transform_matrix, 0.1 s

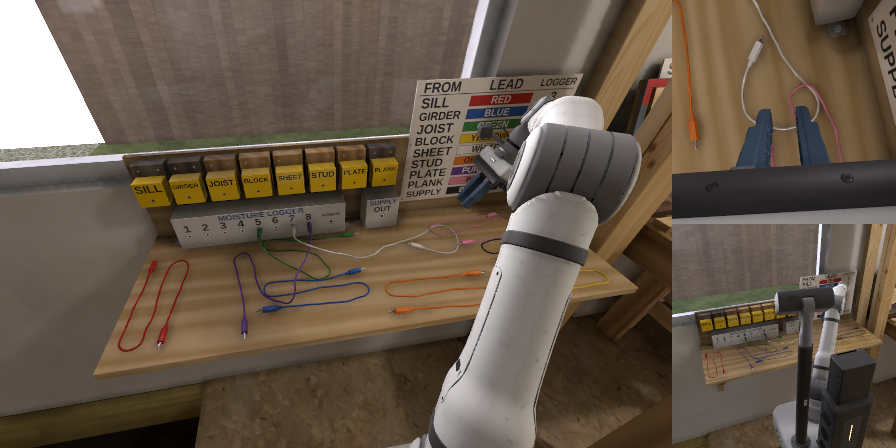R 560 -264 119, 7 50 -86, 99 -11 1, 20. Base. Head -9 38. Camera 9 137 514, 78 -12 -61, -15 -99 0
matrix: 0.092 0.994 0.067 0.560 0.857 -0.113 0.502 -0.264 0.506 0.011 -0.862 0.119; gripper: 0.020
base: 0.000 0.000 0.000
head: -0.152 0.660

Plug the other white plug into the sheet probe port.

matrix: 0.022 0.999 0.026 0.562 0.862 -0.032 0.505 -0.272 0.506 0.011 -0.863 0.095
